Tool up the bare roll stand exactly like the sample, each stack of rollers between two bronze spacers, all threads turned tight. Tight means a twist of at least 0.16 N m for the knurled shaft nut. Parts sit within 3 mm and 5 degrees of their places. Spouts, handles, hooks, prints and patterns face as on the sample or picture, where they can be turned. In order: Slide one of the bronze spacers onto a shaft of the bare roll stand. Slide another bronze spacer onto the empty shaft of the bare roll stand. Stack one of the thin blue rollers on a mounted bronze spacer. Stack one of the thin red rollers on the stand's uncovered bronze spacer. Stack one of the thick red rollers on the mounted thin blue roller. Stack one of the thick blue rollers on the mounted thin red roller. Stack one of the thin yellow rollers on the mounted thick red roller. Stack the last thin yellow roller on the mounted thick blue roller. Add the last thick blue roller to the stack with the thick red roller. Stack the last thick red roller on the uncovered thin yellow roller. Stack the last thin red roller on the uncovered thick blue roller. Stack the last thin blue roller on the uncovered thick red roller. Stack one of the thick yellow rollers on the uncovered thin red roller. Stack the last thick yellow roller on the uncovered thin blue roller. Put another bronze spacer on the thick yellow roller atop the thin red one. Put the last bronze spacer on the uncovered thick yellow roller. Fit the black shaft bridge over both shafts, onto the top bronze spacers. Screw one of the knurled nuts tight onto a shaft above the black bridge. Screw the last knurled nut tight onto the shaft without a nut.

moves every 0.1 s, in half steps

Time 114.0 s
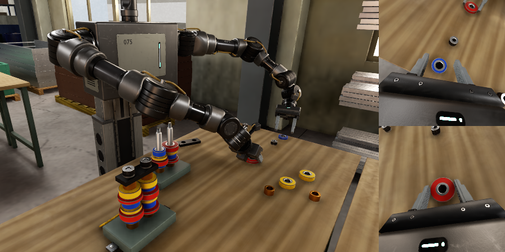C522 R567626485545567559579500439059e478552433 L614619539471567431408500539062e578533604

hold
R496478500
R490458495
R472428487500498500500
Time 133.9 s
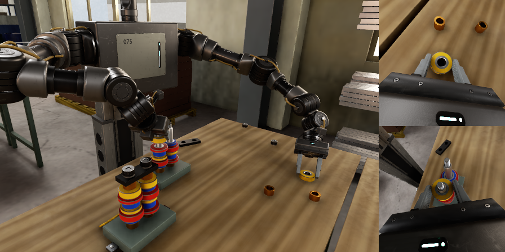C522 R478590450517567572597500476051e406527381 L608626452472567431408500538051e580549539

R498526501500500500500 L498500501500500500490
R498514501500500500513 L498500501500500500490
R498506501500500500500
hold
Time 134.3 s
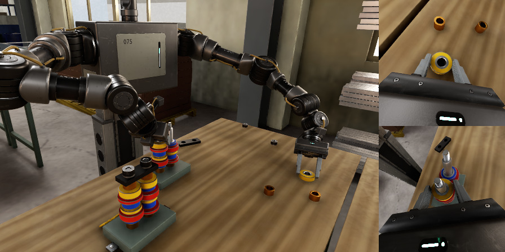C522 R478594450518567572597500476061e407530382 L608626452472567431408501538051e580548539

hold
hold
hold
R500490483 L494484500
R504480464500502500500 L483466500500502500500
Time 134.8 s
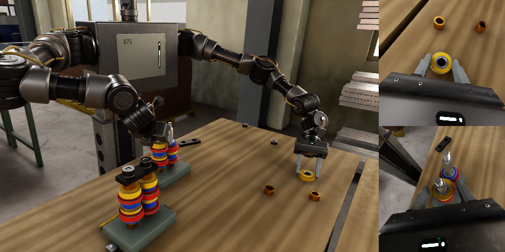C522 R478594449517567572597500477064e406529382 L607625452472567431408500538051e580548540

R527472441500508500500 L460440500500506500500
R557472431500516500486e515476499 L430426503500512500500
R592486437500522500500e544488503 L410424504500516500500
R614502452500526500500e565502507 L399430504501518502500
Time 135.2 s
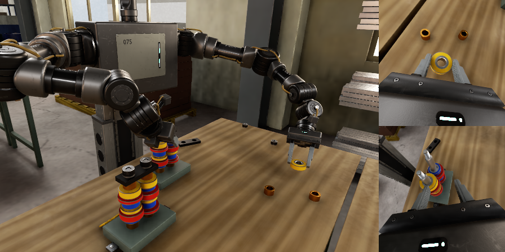C522 R487589437524567570595500468053e409525382 L596613453468567433410501544051e585539549

R626516471499526498500 L394438504499518503500
R628524481499526498500 L391444505499518503500
R629528489499528498500 L387446507500518500500
R626530495498528501500 L384448506500518500500
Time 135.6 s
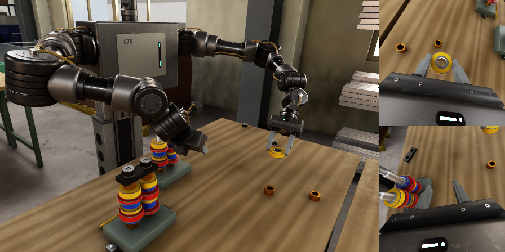C522 R512593433535567566588500452050e424529385 L575602454460567438416500554051e586532555

R626532499498528501500 L386448505500518500500
R626536499499526498500 L386452505501520502500
R626538499499526498500 L386454505498520501500
R626540499499526498500 L384456506498520501500
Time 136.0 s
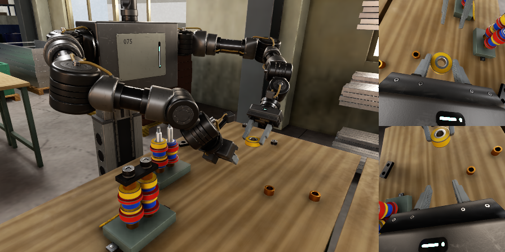C522 R536600432546567559579501438050e442535393 L553593455453567443423500564051e587528556

R624542500499528498500 L384454506500518500500
R622548501497528499500 L384454506501518502500
R613556500498526501500 L386458505501518502500
R604562499500522500500 L384458506501518502500e494478455
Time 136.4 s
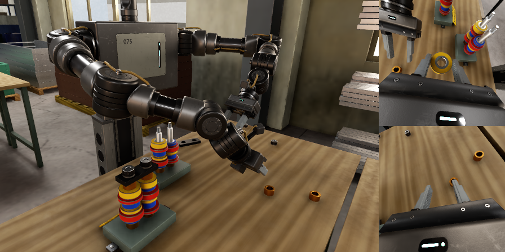C522 R559608432555567550567500426050e460542406 L531585455446567449431500573051e586525550

R575560499499516498500 L384460506500520500500e490472446
R543550501497510499500 L384460506500520500500
R517530500 L383462506498520501500
L381464507500518500500
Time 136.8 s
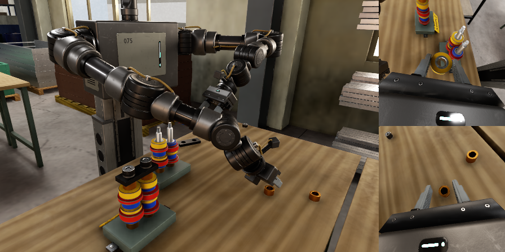C522 R570618431558567545561500421050e471548421 L508578457440567456441500581051e583521539

L383472506500518500500
L391478505500518500500
L414492505499514503500
L446506504501508502500e478502459
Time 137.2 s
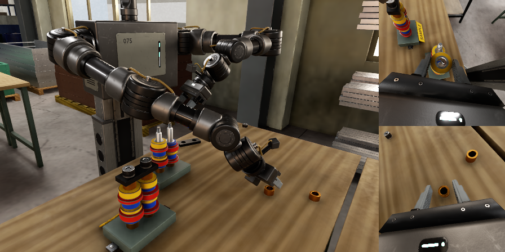C522 R570618431559567545561500421050e471548421 L487574457436567463451500587051e578519525

L474510504500504500500
R501500502
hold
hold
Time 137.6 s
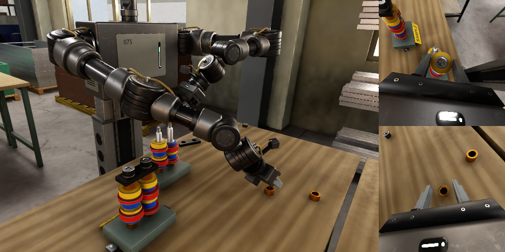C522 R570618431559567545561500421050e471548420 L484575458435567465452500588051e577519522

R501510502502500499500 L500508500501500502500
R501520502 L500516500
R501530502 L500524500
R501530502 L500528500
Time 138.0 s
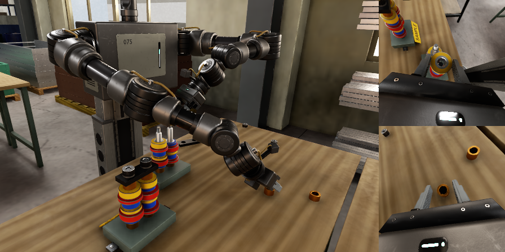C522 R570622431559567546561500421050e472551423 L484578458435567465452500588051e577521522

R501526502 L498530501
R500520500499502498460 L498532501
R500510500499502498460 L500540500
R500504500500500500460 L500550500
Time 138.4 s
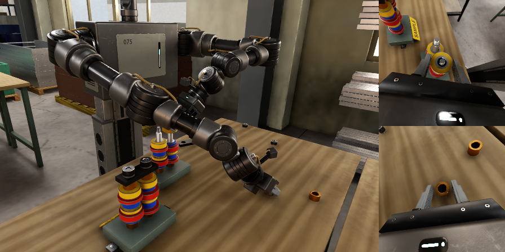C522 R570626432560567545560500420039e473554425 L484586458435567465452500588051e577527522

R500500500500500500460 L500548500
R501500502500500500468 L500540500
L500528500
L498520501500500500513
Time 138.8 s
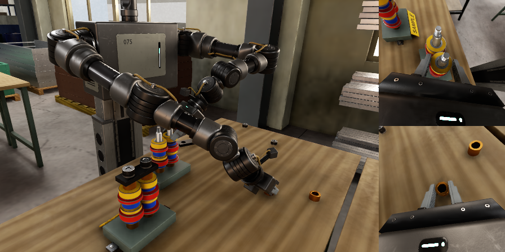C522 R570626432560566545560500420031e473554426 L484593458435567465452500588051e576534522

L500510500
hold
hold
hold
hold
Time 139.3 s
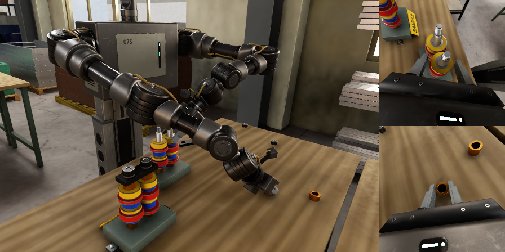C522 R570626432560566545560500420031e473554426 L484594458435567465452500588064e576535522

R496484500 L514490510
R488466502500498500500 L534480517e519476533
R466440507500492500500 L565468524500496500500e533462564
R442426511500486500500 L588462529500492500486
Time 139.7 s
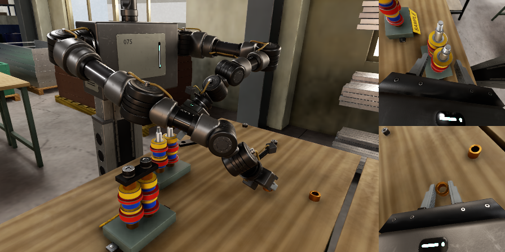C522 R568621432559567546562500421031e468550418 L490591460435567464452500588064e579531528

R420420515500482500500 L608462530500488500500
R409422520502480499500 L616470524500484500500
R402428523502478499500 L623480515500480500500
R399434521501478502500 L625488508500478500500
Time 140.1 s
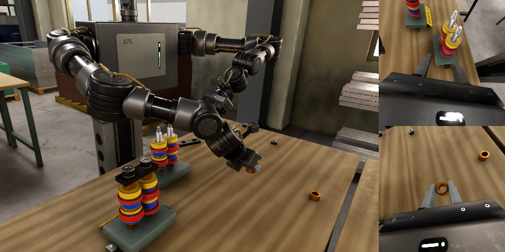C522 R552606436553566552570499429031e453541401 L512585465439567458443500582050e586526548

R395438521501476502500 L627496503500476500500e511484579
R396442520501476502500 L626502499500474500500e509492567
R395444521502476499500 L627508490500472500500e503496552
R393446522502476499500 L626514482500470500500e502506538
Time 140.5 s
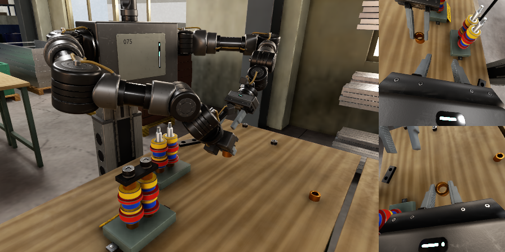C522 R532594440545567559580499440031e439534391 L537585465447566448430500571050e587524561

R391446522503476501500 L623520470500468500500
R393448522501476502500 L620524461501468497500
R391448522501476502500 L616528451501468497500
R391450522501476502500 L613532442499470498500
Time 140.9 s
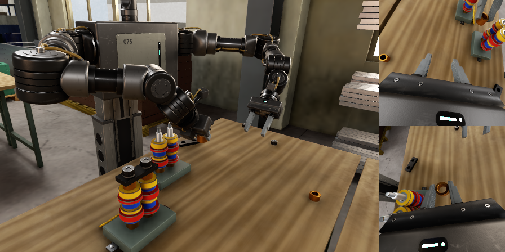C522 R511584444535567565588499453031e425527385 L561589458459567438417500555050e587526562

R388452521501476502500 L603538433500470500500
R388454521503476501500 L597540424500470500500
R388460521503476501500 L592544420500470500500
R394470519502476499500 L588546415499470498500
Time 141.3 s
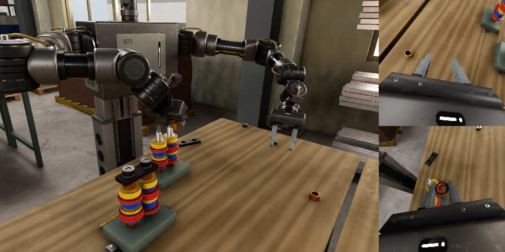C522 R490576448525567570594499467031e410522382 L580597444471567431408499538050e586532552

R418488514500480500500 L581552416499472498500
R444504511501486502500 L581556416499472498500
R474510506 L575568422499474498500
L568574431499476498500
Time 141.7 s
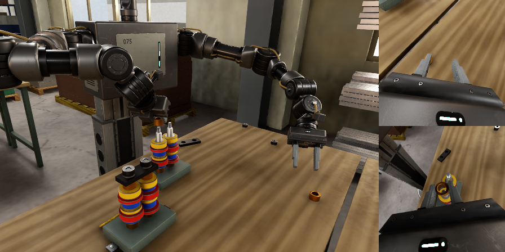C522 R478575450518567572597500476031e404521381 L596607429484567427402499521050e581540534

L544568451500482500500
L522552472
L506530489
L501512497499498498500
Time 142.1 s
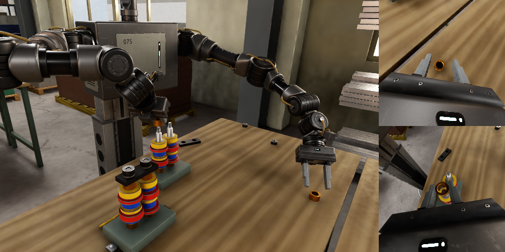C522 R478575450518567572597500476031e404521381 L602618423489567426401499514050e573547522

hold
hold
hold
R498500501
L499500498
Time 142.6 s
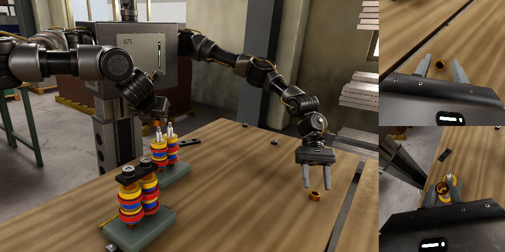C522 R478575450518567572597500476031e404521381 L602619423490567426401500513050e574548523

R500508500 L499508498
R500516500 L499518498
R500526500 L500528500
R500530500 L499530498
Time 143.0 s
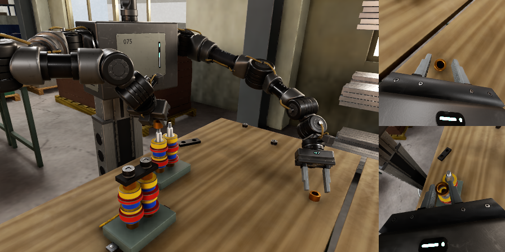C522 R478578450518567572597500476031e404523381 L603621422490567426401500513050e572550521

R500532500 L500528500
R500534500 L500520500499500498460
R500536500 L500510500499500498460
R500536500 L500504500500500500460
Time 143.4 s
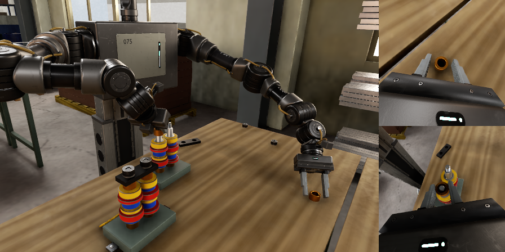C522 R478585450518567572597500476031e405527381 L602626422490567426401500513045e570553519

R500530500 L500500500500500500460
R500520500499500498513 L498500501500500500468
R500510500
hold
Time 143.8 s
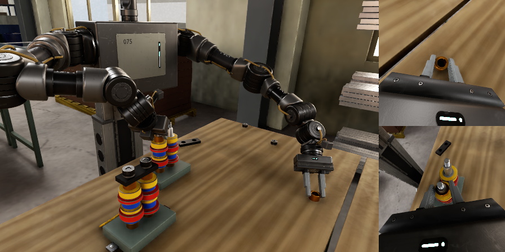C522 R478589450518567572597499476042e405529381 L602626422490567426401500513031e570553519

hold
hold
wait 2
R495492487 L494484502
R491482471 L484466504500504500500
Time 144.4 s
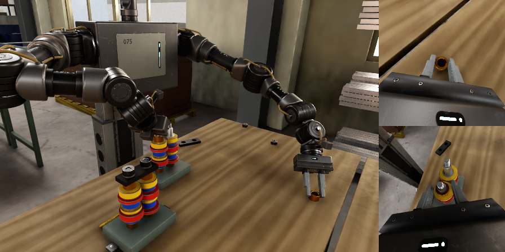C522 R478589449518567572597499476044e405529381 L602625422490567426401500513031e571552520

R486468447e471464496 L461442511500510500500
R481456428501500502540 L434430519500516500500
R479448412500500500540 L414426526500520500500
R478448408500500500540 L402432529501522502500
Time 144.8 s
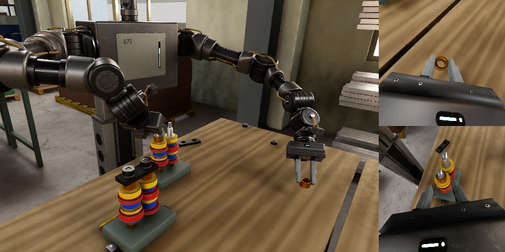C522 R475581437518567572597499476053e398522381 L591614425485567427402501522031e578544531

R476448404500500500540 L396438529501524502500
R476450404500500500540 L394444530501526502500
R477452406498500501528 L392448531500526500500e516460530
R479458412 L390450531500526500500
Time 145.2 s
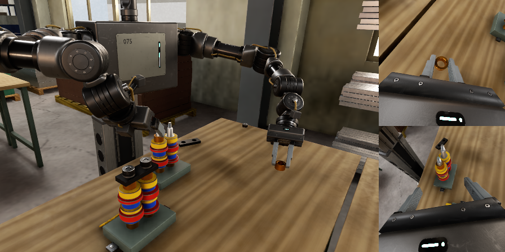C522 R470572418519567572597499476110e393513382 L571602431473567431407501537031e583536539

R484466429 L388452532500526500500
R490476450501498502500e515462505 L391452533501526502500
R495488476e512472504 L390454531501526502500
L386456533501526502500
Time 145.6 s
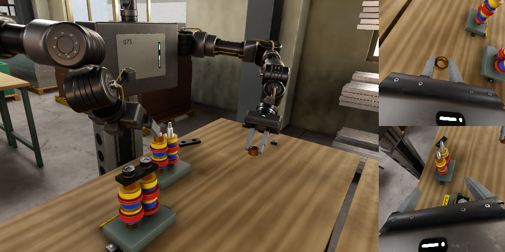C522 R468566407518567572597499476110e395506383 L550593437462567436414500552031e584531542

L388456532500526500500
L386456533500526500500
L388458532500526500500
L389460534501526502500
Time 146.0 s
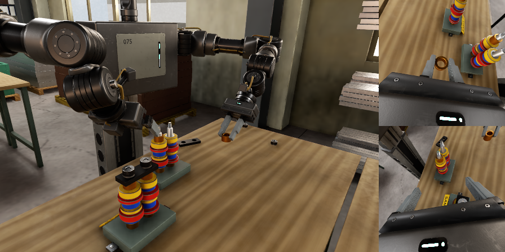C522 R468566407518567572597500477110e396506383 L528585444452567443424501565031e584526540

Re500500500 L389460534501528502500e490472469
R500500500 L389460534501528502500
L387464535500526500500
L387466535500526500500
